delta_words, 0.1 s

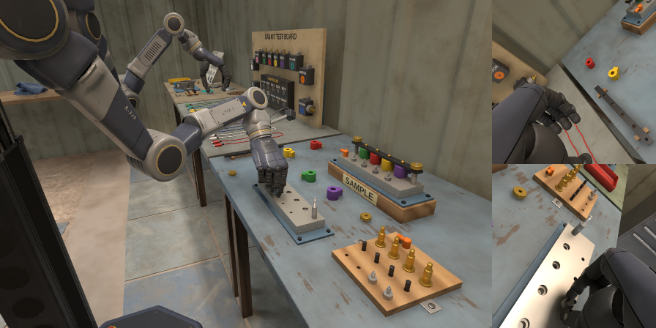R 57 379 670, 0 100 0, 34 0 -94, 4, tips 14 32 124, 16 57 126, 7 45 63, -10 43 56, -22 42 51. L -116 174 1055, 0 100 0, -99 0 -15, 39, tips 15 -20 124, 21 -75 125, 4 -74 125, -12 -75 122, -27 -77 109. Base. Camera 425, -2 41 91, 100 5 0

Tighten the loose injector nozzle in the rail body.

R down 1 ccw 12 open 3t500497500i500503500m500500500r500500500l501499501 L right 0t500500500i500500500m500500500l500500500 B500500500
